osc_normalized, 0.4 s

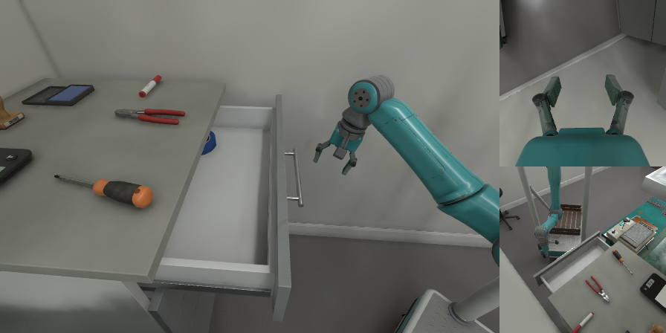R 816 -29 735, 18 3 -98, 90 39 17, 76. Camera 566 496 1189, 58 -49 -66, -65 -76 0

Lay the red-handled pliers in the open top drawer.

[-0.077, 0.246, 0.316, 0.355, -0.069, -0.265, -0.58]
